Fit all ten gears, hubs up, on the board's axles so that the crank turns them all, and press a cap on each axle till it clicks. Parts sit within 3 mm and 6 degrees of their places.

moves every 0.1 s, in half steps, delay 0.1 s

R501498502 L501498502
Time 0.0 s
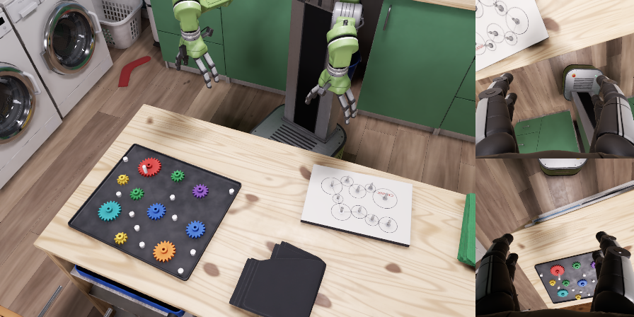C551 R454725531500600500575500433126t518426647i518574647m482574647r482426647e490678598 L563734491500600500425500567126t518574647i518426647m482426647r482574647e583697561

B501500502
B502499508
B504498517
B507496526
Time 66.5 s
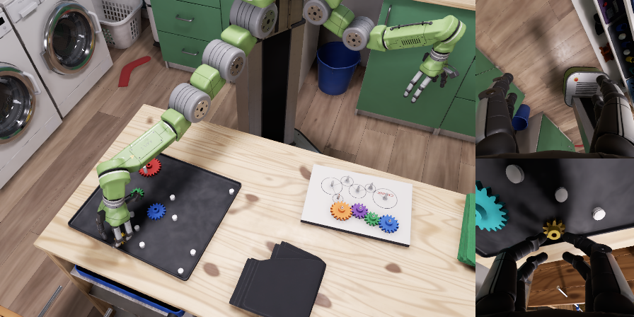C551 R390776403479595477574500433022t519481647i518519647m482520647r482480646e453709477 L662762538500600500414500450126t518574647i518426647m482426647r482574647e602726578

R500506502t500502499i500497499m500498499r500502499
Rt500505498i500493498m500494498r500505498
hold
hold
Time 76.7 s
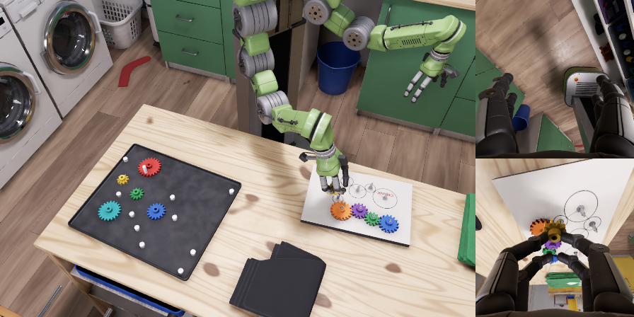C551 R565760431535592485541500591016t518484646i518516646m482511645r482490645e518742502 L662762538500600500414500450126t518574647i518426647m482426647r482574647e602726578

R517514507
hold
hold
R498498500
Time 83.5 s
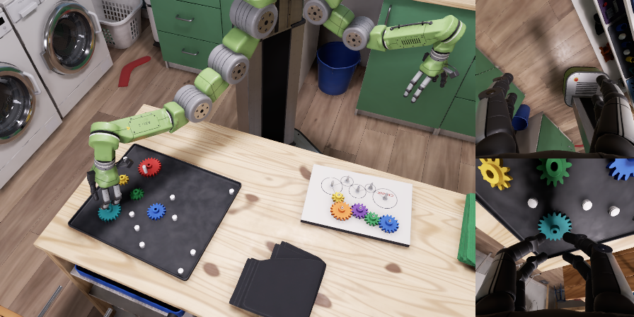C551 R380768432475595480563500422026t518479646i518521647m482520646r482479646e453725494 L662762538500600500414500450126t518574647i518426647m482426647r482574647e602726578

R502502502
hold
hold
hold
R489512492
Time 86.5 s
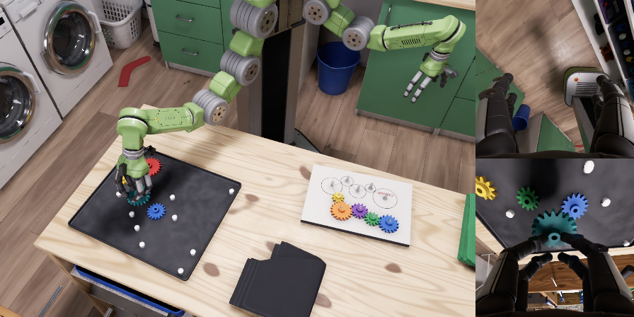C551 R407758431482594471586500449016t518484647i518516647m482512645r482488645e466735498 L662762538500600500414500450126t518574647i518426647m482426647r482574647e602726578

R588500506502468498500
R590500507500468498500
R588500508500470500500
R588498508500470500500
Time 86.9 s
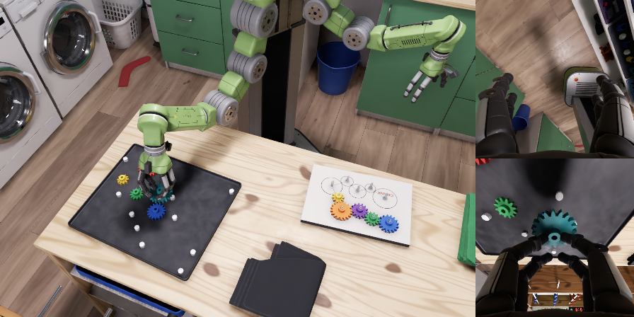C551 R426758432489594469595500468016t518484647i518516647m482512645r482488645e474739502 L662762538500600500414500450126t518574647i518426647m482426647r482574647e602726578

R588498508502470498500
R589500510502470498500
R591500509502468498500
R591500509500468498500
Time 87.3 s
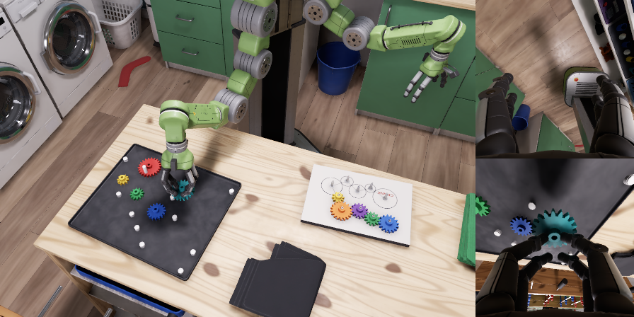C551 R444758433496594467599501488016t518484647i518516647m482512645r482488645e483742506 L662762538500600500414500450126t518574647i518426647m482426647r482574647e602726578

R588500508500470498500
R586500508502470500500
R587500510502470500500
R587498510500470498500
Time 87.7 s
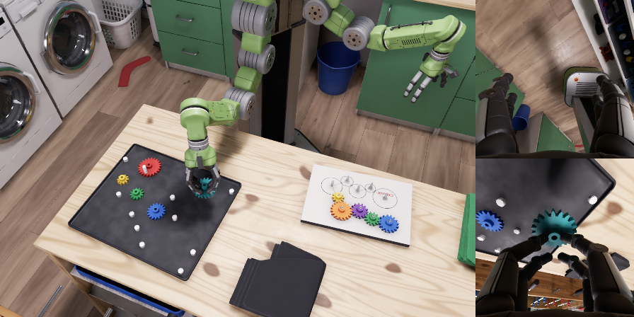C551 R462758434503595468599501510016t518484647i518516647m482512645r482488645e490743511 L662762538500600500414500450126t518574647i518426647m482426647r482574647e602726578

R587498510500470498500
R586498508500470498500
R587500510500470498500
R587500510500470498500
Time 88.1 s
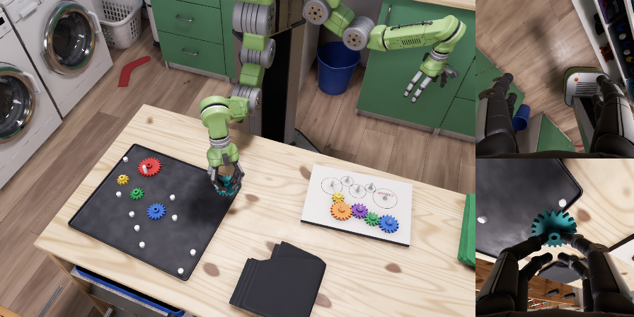C551 R480758436509595469595501531016t518484647i518516647m482512645r482488645e496743515 L662762538500600500414500450126t518574647i518426647m482426647r482574647e602726578

R587498510500470498500
R585498510502470500500
R585498510500470500500
R585500510500470498500
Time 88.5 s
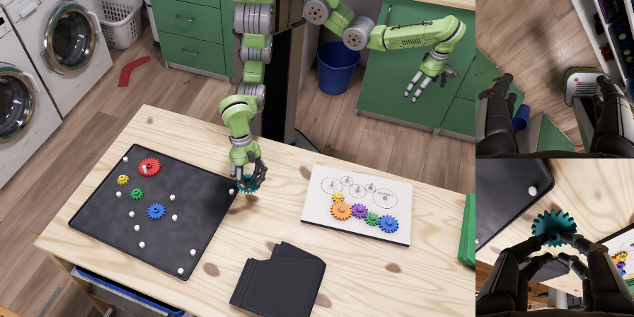C551 R499758438516595472586501550016t518484647i518516647m482512645r482488645e500743517 L662762538500600500414500450126t518574647i518426647m482426647r482574647e602726578

R587500510500470498500
R587498510500470498500
R587498510500470498500
R585498510500470498500
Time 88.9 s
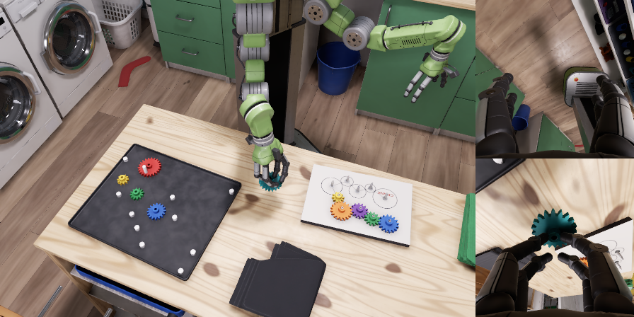C551 R517758440521595476574501567016t518484647i518516647m482512645r482488645e504743518 L662762538500600500414500450126t518574647i518426647m482426647r482574647e602726578

R585498510500470498500
R585498512500470500500
R585498512500470500500
R585498510500470498500
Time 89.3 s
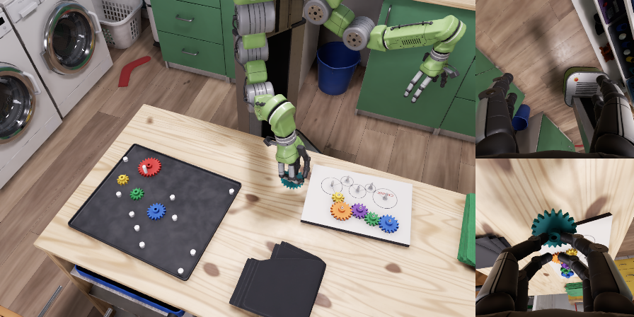C551 R535758442526595481558501582016t518484647i518516647m482512645r482488645e507742516 L662762538500600500414500450126t518574647i518426647m482426647r482574647e602726578

R587498510500470498500
R585502512500470498500
R583504513500472498500
R575510510500474498500
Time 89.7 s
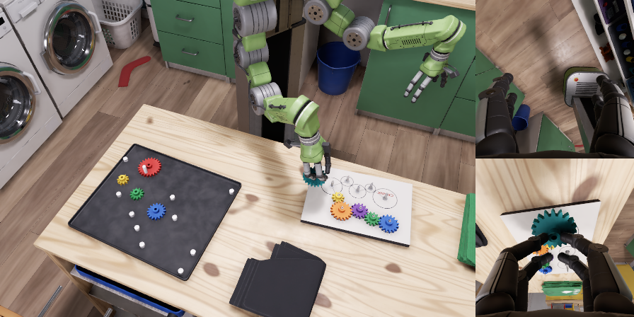C551 R553759444529595487539500592016t518484647i518516647m482512645r482488645e513742513 L662762538500600500414500450126t518574647i518426647m482426647r482574647e602726578

R562512508500478498500
R539516506500486498500
R519514503500492498500
R505508503
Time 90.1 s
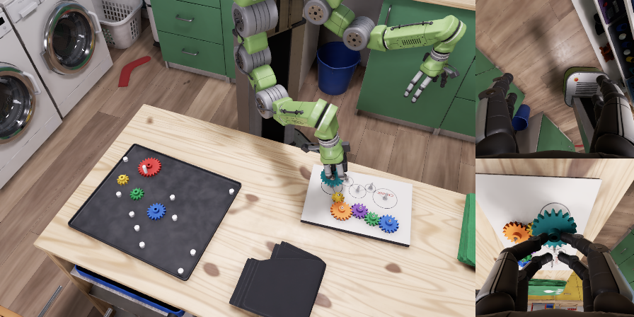C551 R566762446531595492524500597016t518484647i518516647m482512645r482488645e518742510 L662762538500600500414500450126t518574647i518426647m482426647r482574647e602726578

hold
hold
hold
Re496470511
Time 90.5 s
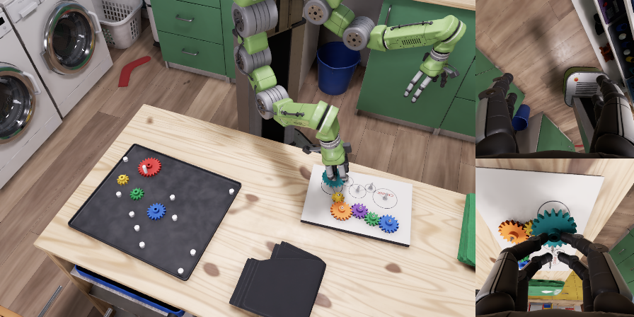C551 R567763446532594493523500597016t518484647i518516647m482512645r482488645e518743510 L662762538500600500414500450126t518574647i518426647m482426647r482574647e602726578

Re496470511
Re496470511
Re496470511
Re496470511
Re496470511
R498500500i500494498
hold
R498500500
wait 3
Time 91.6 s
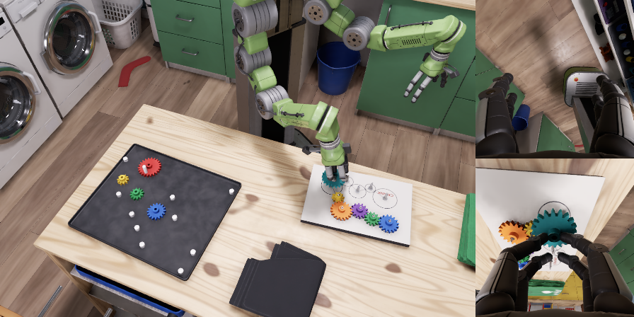C551 R567763446532594493523500597016t518484647i518516647m482512645r482488645e518743510 L662762538500600500414500450126t518574647i518426647m482426647r482574647e602726578

R498502500500506500500
R498508500500510500500
R500514500500508500500
R500518502
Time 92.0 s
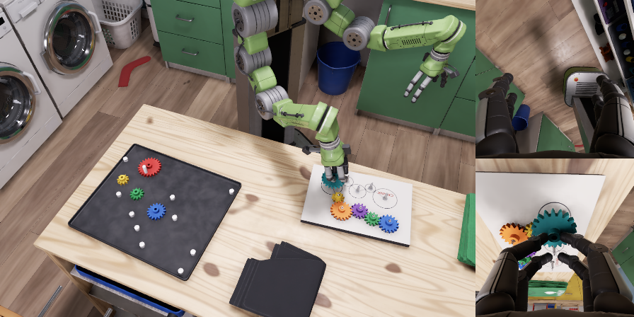C551 R567764445531595491527500596016t518484647i518516647m482512645r482488645e517744510 L662762538500600500414500450126t518574647i518426647m482426647r482574647e602726578

R498520500
R498522500
R498522502
R498522502
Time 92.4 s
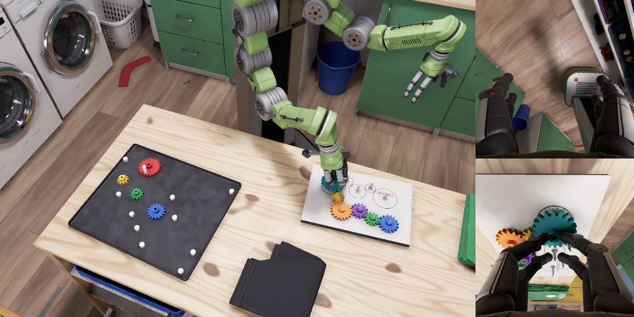C551 R567769445531595491528500596016t518484647i518516647m482512645r482488645e517746511 L662762538500600500414500450126t518574647i518426647m482426647r482574647e602726578

R498522500
R498518500
R498510500
hold
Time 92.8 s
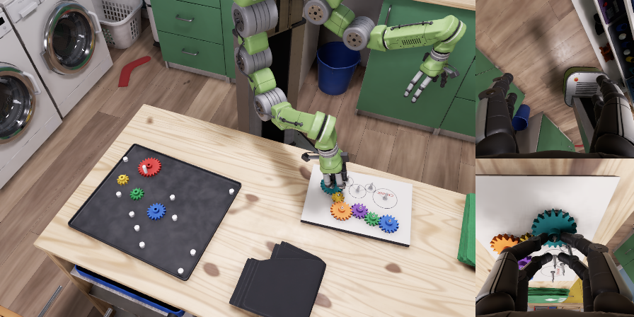C551 R567773445532594491528500596016t518484647i518516647m482512645r482488645e516748512 L662762538500600500414500450126t518574647i518426647m482426647r482574647e602726578

hold
R498500502t500501500i500497499
R498498502t500501500i500499500
R498496500t500499500i500501500m500501500r500499500
R498492500t500498500i500502500m500502500r500498500
R498480500t500498500i500502500m500503500r500497500
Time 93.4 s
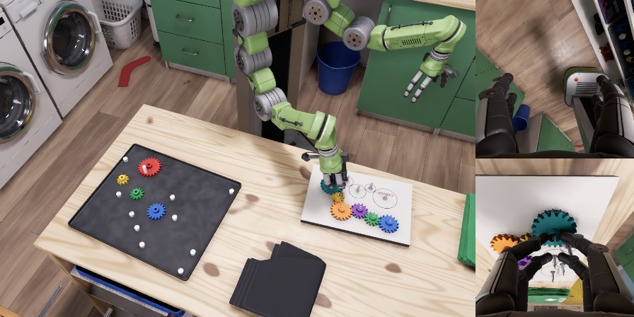C551 R567773445531595491528500596018t518483647i518517647m482512645r482488645e516748513 L662762538500600500414500450126t518574647i518426647m482426647r482574647e602726578

R496466503t500497500i500503500m500504500r500496500
R486448502500506500500i500503500m500504501r500495501
R468436501500512500500m500505501r500495501
R439444500500524502500m500504501r500496501
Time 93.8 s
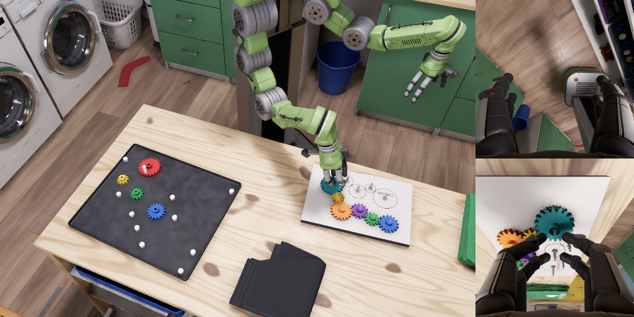C551 R566767445531595490529500596024t518480647i518520647m482516645r482484645e517746511 L662762538500600500414500450126t518574647i518426647m482426647r482574647e602726578

R413464498500534502500m500503501r500497501
R400482498502538502500
R398494497502538502500
R399498492502540502500r500499500
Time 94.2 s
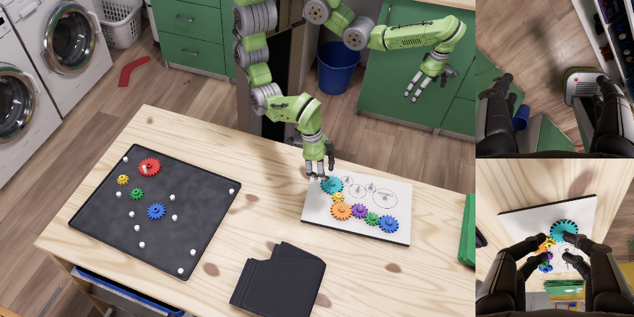C551 R550758445528595484548500588025t518479647i518521647m482520646r482480646e512743514 L662762538500600500414500450126t518574647i518426647m482426647r482574647e602726578

R399502490500540502500m500501500
R397500489500540502500
R395502489502540502500
R395500489502540502500
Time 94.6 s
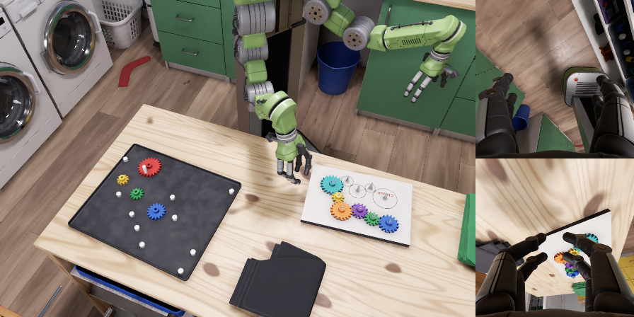C551 R530758443523595478570500571025t518479647i518521647m482521646r482479646e506744518 L662762538500600500414500450126t518574647i518426647m482426647r482574647e602726578

R393500491503540504500
R392500496501540504500
R392500498500540502500
R393500503500540502500
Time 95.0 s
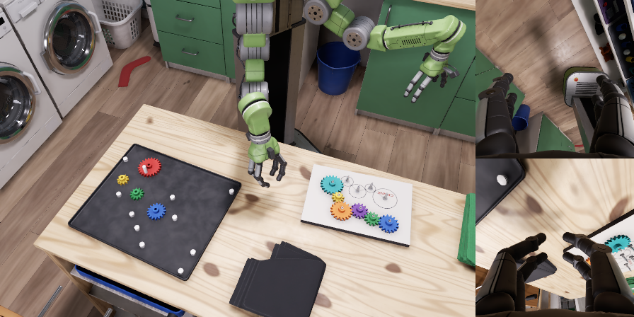C551 R508758440515595474587499548025t518479647i518521647m482521646r482479646e503743519 L662762538500600500414500450126t518574647i518426647m482426647r482574647e602726578

R392500508502540502500
R393500514502540502500
R393500516502540502500
R395500517500540502500
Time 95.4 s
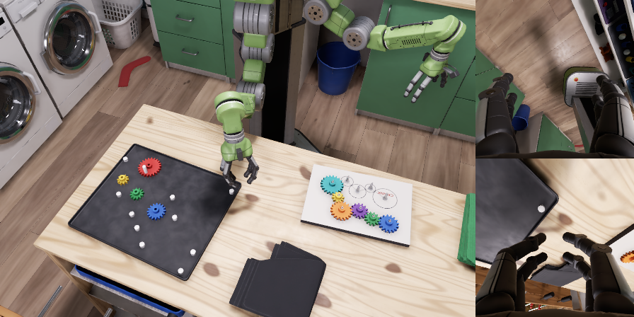C551 R486758441508596472597499522025t518479647i518521647m482521646r482479646e498743519 L662762538500600500414500450126t518574647i518426647m482426647r482574647e602726578

R399500515500538502500
R399498513503538504500
R399498513502540502500
R398498511502540502500
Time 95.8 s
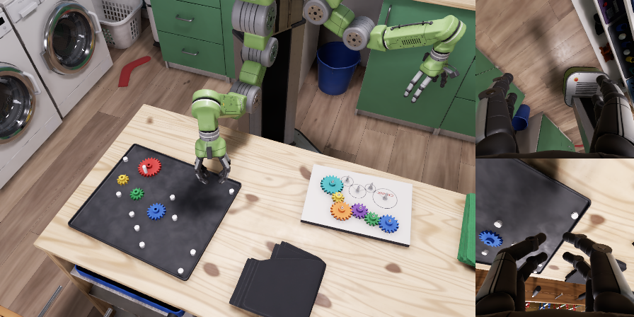C551 R464758444499596472600499495025t518479647i518521647m482521646r482479646e493743517 L662762538500600500414500450126t518574647i518426647m482426647r482574647e602726578

R398500509500540502500
R398500507500540502500
R396498507500538502500
R398496507502538502500
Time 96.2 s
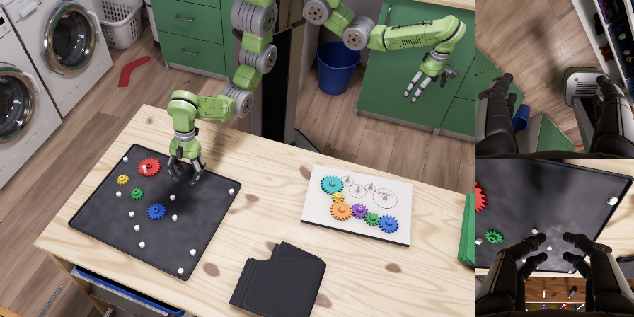C551 R443759446491596474594499467025t518479647i518521647m482521646r482479646e486743513 L662762538500600500414500450126t518574647i518426647m482426647r482574647e602726578

R398498507502540500500
R398500507500540500500
R398504509500538502500
R404514508500538502500
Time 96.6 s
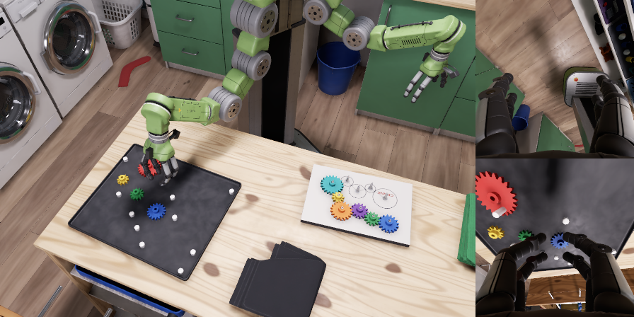C551 R421759447486597479582499442025t518479647i518521647m482521646r482479646e475740507 L662762538500600500414500450126t518574647i518426647m482426647r482574647e602726578

R412526506500534502500
R434536505500526502500
R458540503498516502500
R480536503498510502500
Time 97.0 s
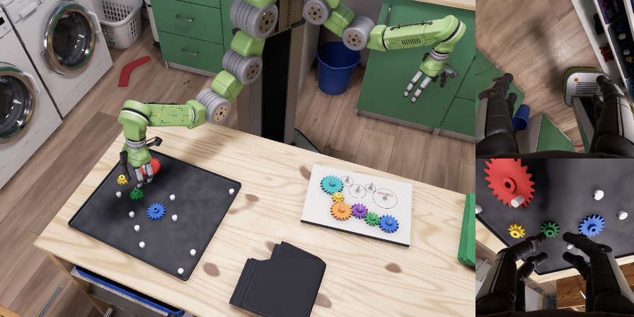C551 R403764448481597484566500425025t518479647i518521647m482521646r482479646e466739504 L662762538500600500414500450126t518574647i518426647m482426647r482574647e602726578

R494524503
hold
R502502502
hold
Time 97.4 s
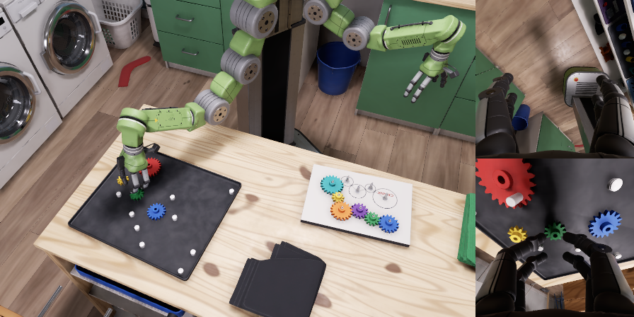C551 R400769449480597484562500422025t518479647i518521647m482521646r482479646e466741504 L662762538500600500414500450126t518574647i518426647m482426647r482574647e602726578

hold
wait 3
R502498502
R505498503
Re507474507
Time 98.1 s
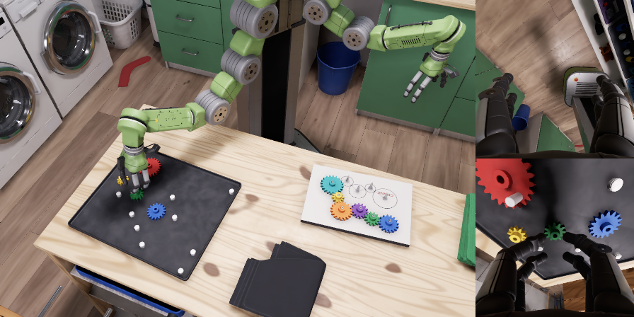C551 R400770448480597484563500422025t518479647i518521647m482521646r482479646e466741505 L662762538500600500414500450126t518574647i518426647m482426647r482574647e602726578

hold
Re505472505
Re505472505
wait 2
R486510490
R475524482
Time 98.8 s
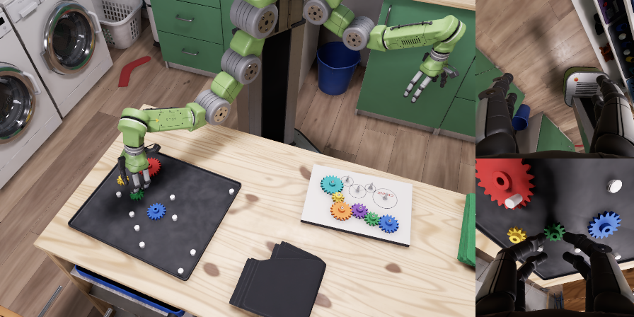C551 R401770448480597484563500422025t518479647i518521647m482521646r482479646e466741505 L662762538500600500414500450126t518574647i518426647m482426647r482574647e602726578

R477530484
R487530492t500504500i500496500m500498500r500503500
R496522499t500506500i500494500m500495500r500505500
R500514502
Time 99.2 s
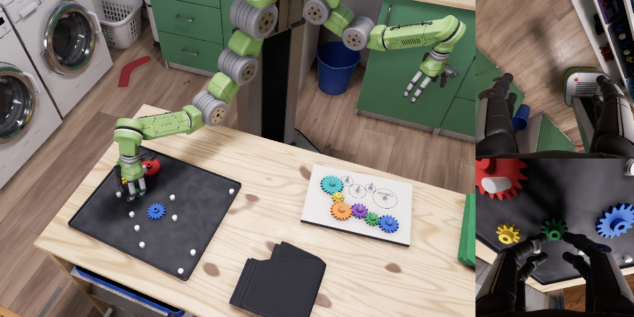C551 R396776445480597484563500422021t518482647i518519647m482520646r482480646e464740503 L662762538500600500414500450126t518574647i518426647m482426647r482574647e602726578

Rt500501499i500498499m500498500r500501500
Rt500504498i500494497m500497498r500504498
hold
Rt500505499m500497499
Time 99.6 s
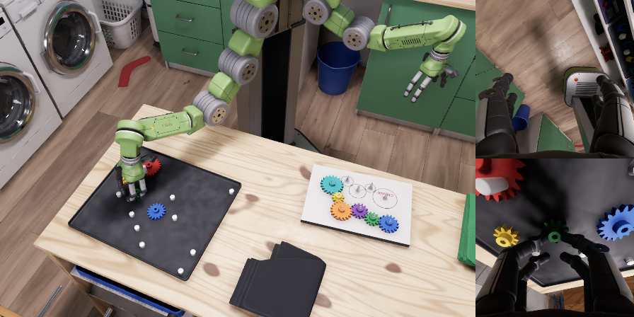C551 R397778445480597484563500422017t518484647i518516646m482515645r482485645e465741503 L662762538500600500414500450126t518574647i518426647m482426647r482574647e602726578

Ri500495499
Rr500501500
R500494502
R500486502
R500470502
